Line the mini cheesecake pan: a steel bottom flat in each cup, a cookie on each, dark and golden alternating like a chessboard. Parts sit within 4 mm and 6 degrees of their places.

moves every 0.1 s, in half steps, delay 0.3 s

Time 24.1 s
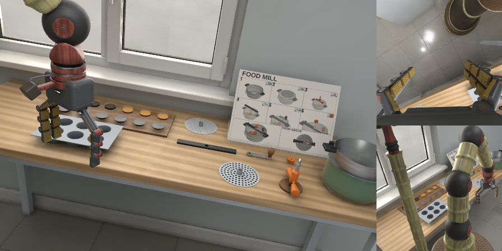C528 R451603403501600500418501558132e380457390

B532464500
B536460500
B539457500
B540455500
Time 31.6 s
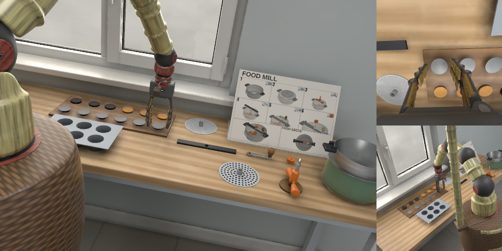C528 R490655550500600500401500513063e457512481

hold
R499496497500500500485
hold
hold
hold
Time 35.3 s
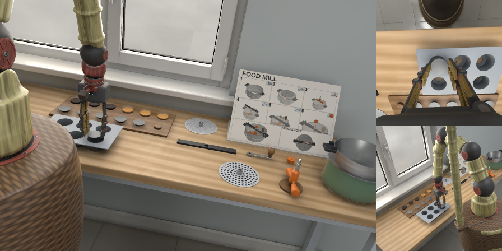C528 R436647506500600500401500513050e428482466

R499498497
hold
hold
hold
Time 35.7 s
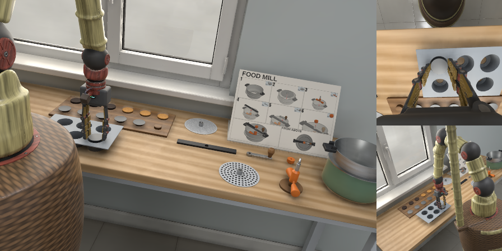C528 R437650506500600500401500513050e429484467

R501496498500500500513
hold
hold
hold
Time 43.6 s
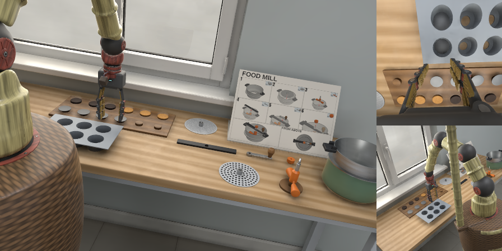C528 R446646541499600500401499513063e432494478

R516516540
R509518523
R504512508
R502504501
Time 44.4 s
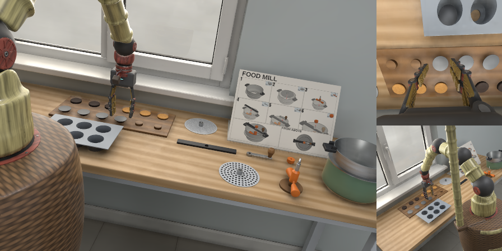C528 R451651556500600500401500513063e435505485

R493522495
R493522495
R498508499
R501500498
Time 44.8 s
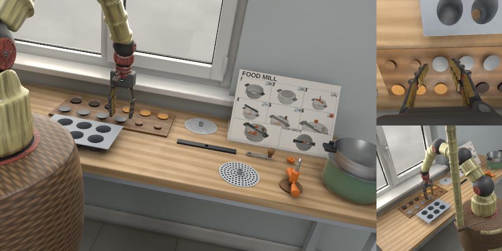C528 R450654556500600500401500513063e435507486

hold
hold
R499496497500500500486
hold
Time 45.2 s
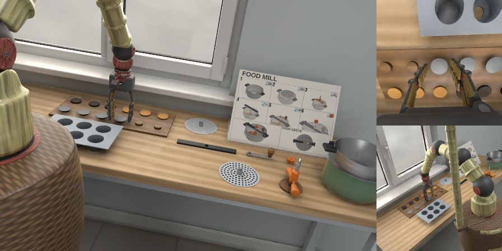C528 R450656556500600500401500513063e435509486

hold
hold
hold
hold
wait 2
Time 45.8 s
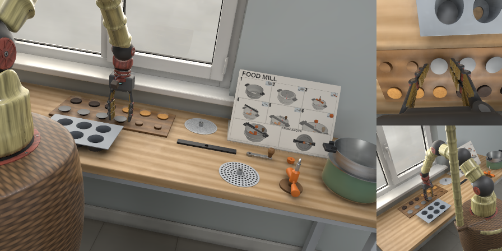C528 R450656556500600500401500513058e435509486

R501494496
R501482496
R499470494
R491456484
R479450466
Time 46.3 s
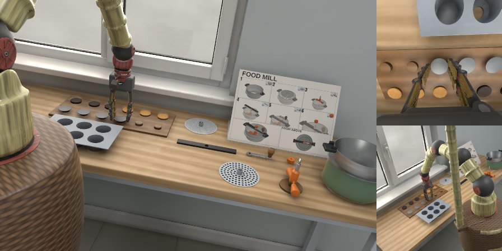C528 R450656556500600500401500513050e435508486

R463456441
R449472419
R441486409
R441492409
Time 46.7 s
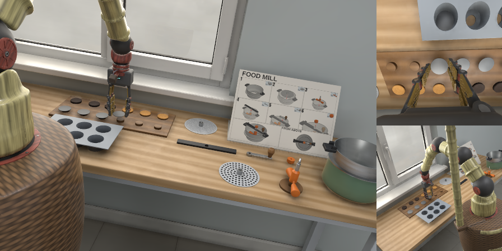C528 R448648553500600500401500513050e433501483

R441496409
R443498410
R445500411
R450502417
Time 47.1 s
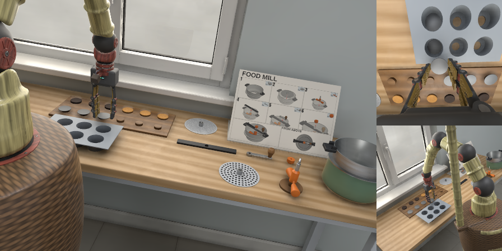C528 R436645535500600501401500513050e426489475

R457508432
R467514446
R479518466
R489518480
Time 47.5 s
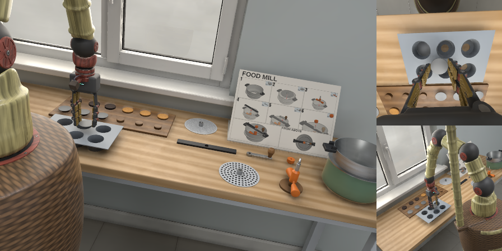C528 R423646514500600501401500513050e418482467

R496510492
R499504494
Re497502515
hold
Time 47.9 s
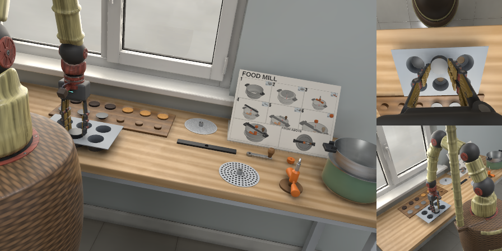C528 R418650508500600500401500513050e417484468

hold
hold
R499496497500500500513
hold
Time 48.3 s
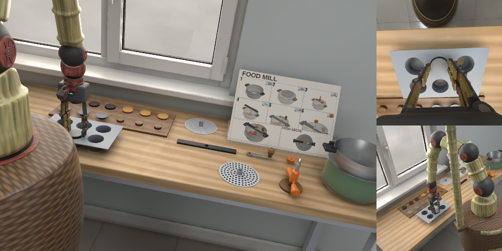C528 R418651508500600500401500513050e417484469

hold
hold
hold
hold
R501496498
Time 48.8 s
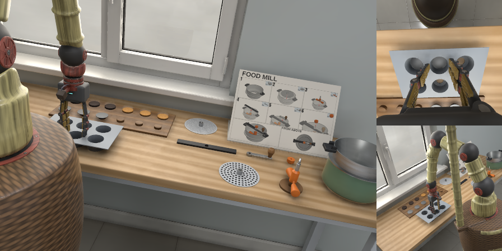C528 R418650508500600500401500513062e417484469

R504488505
R505478513
R509476533
R513480555
R519486578
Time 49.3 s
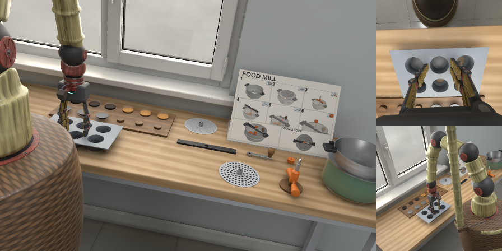C528 R418650509500600500401500513063e417484469

R523492594
R526496600
R525496597
R524498596
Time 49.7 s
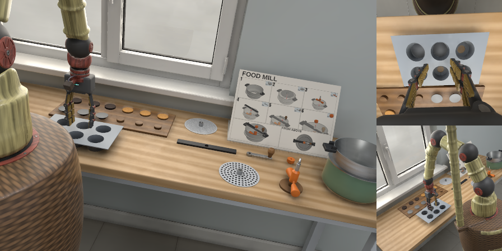C528 R422646523500600500401500513063e419486473

R523500594
R521508582
R517514567
R512518542
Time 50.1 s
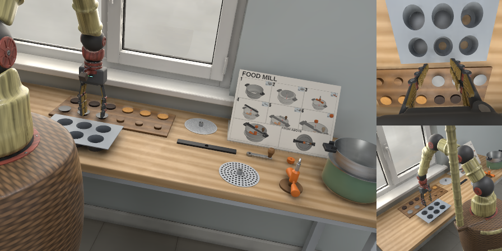C528 R427646545500600499401500513063e422496481

R507518522
R501510506
R499502497
hold
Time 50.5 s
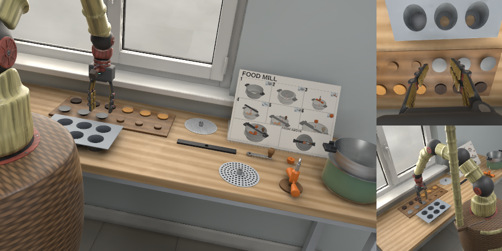C528 R430650558500600499401500513063e423505487

hold
hold
R499510497
R498522496
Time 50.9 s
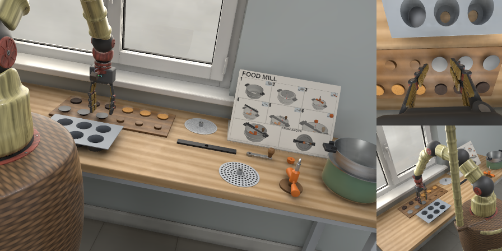C528 R430652559500600500401500513063e423505487

R499520494
R501508498
hold
hold
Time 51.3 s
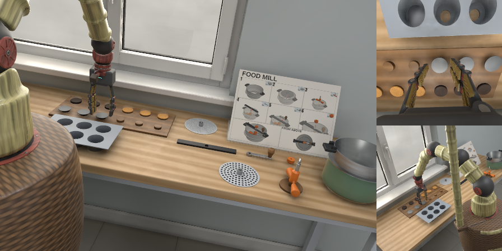C528 R430655559500600500401500513063e423508488

hold
R499496497501500498485
hold
R499496497500500500500
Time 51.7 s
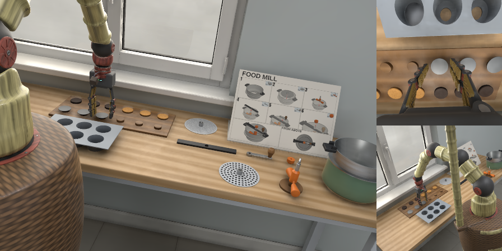C528 R430656559500600500401500513063e423508488

hold
hold
hold
R501490496
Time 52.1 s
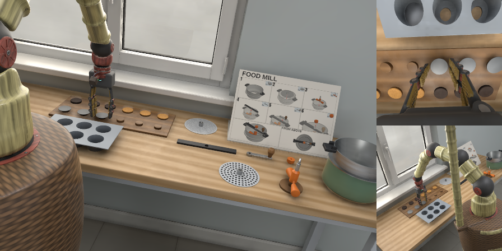C528 R430656559500600500401500513050e423508488

R501478496
R498462489
R494448477
R485450451
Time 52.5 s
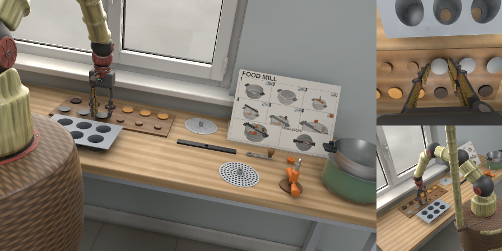C528 R430655558500600500401500513050e423507488

R477464421
R473482401
R473492401
R476504415
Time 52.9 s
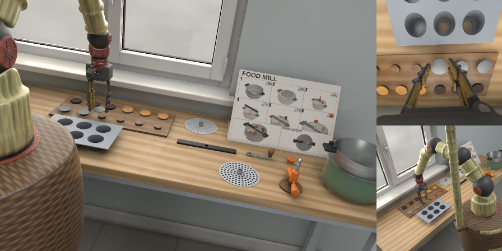C528 R428646551500600500401500513050e422498483

R482514431
R488518450
R493518471
R496514485
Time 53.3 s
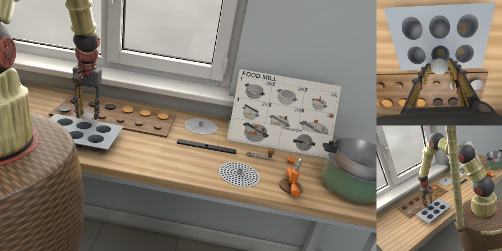C528 R422646532500600501401500513050e419489475

R497506493
R499500497
hold
hold
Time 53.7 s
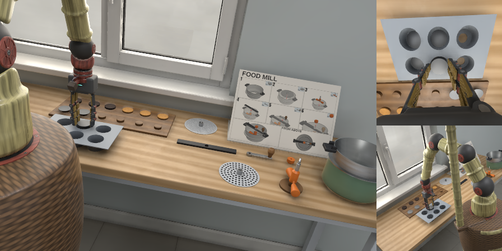C528 R421650527500600500401500513050e418490475

R502496497500500500513
hold
R499496497
hold
hold
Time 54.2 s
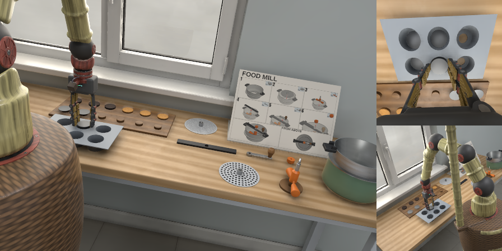C528 R421651527500600500401500513050e418490475

hold
R501494498
R499488504
R496480512
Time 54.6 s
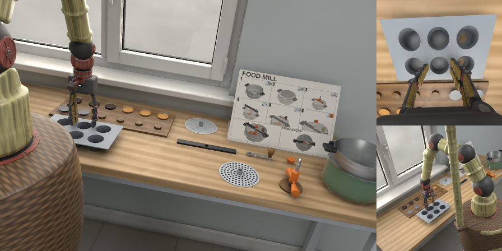C528 R421650527500600500401500513063e418490475

R491478528
R484480547
R479486566
R478490582
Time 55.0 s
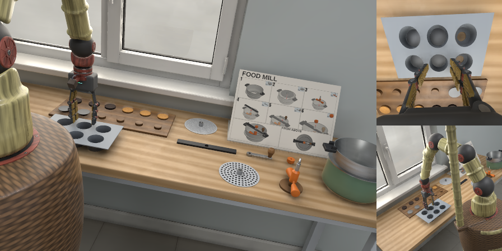C528 R420648530500600500401500513063e417489475

R474496587
R474502584
R477508572
R483514556
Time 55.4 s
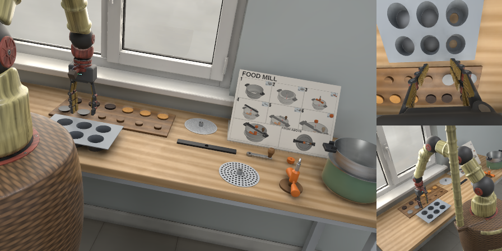C528 R415646547500600499401500513063e414495481

R489516536
R496516517
R499510504
R499504497
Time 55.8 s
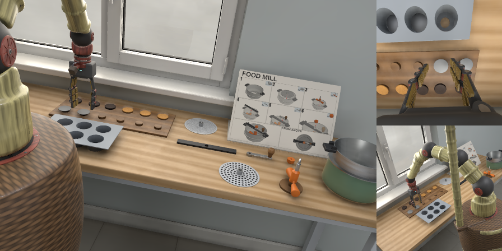C528 R411650561500600499401500513063e412504487

hold
hold
hold
R499510497
